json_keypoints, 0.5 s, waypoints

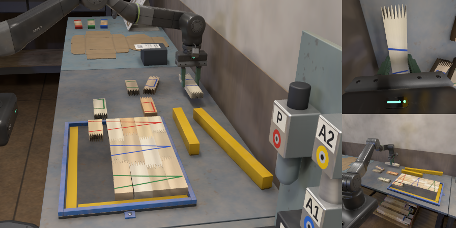R 801 126 54, 0 0 -100, -100 -3 0, 42. Base. Camera 447 -1388 619, 17 90 -41, 98 -17 2
{"arm": {"points": [800.9, 125.7, 173.9, 832.4, 126.5, 53.9, 770.1, 124.9, 53.8]}, "base": [0.0, 0.0, 0.000]}

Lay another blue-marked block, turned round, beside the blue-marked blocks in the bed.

{"arm": {"points": [733.4, 37.8, 211.8, 754.5, 53.0, 91.8, 711.4, 22.7, 91.9]}, "base": [0.0, -0.1, 0.000]}
